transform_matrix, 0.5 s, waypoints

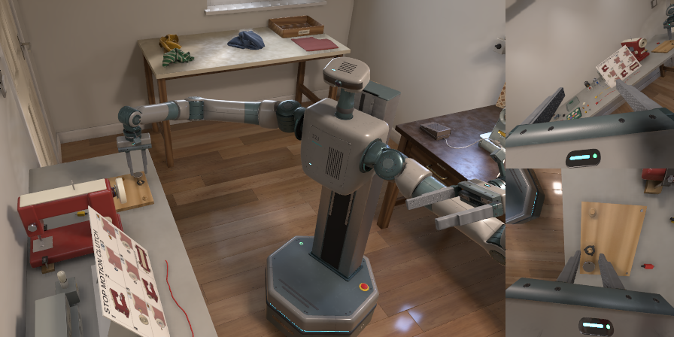R 599 -598 86, 0 0 -100, 89 -46 0, 44. L 488 508 514, 81 -55 -22, -59 -70 -40, 128. Base. Camera 1283 722 1149, -58 -56 -59, -71 71 3
right matrix: 0.464 0.886 0.003 0.599 0.886 -0.464 -0.003 -0.598 -0.001 0.004 -1.000 0.086; gripper: 0.044
left matrix: -0.070 -0.587 0.806 0.488 -0.453 -0.702 -0.550 0.508 0.889 -0.404 -0.217 0.514; gripper: 0.128
base: 0.000 0.000 0.000

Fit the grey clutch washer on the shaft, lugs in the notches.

right matrix: 0.464 0.886 0.003 0.598 0.886 -0.464 -0.005 -0.598 -0.003 0.006 -1.000 0.036
left matrix: -0.071 -0.587 0.807 0.488 -0.453 -0.702 -0.550 0.508 0.889 -0.404 -0.216 0.514
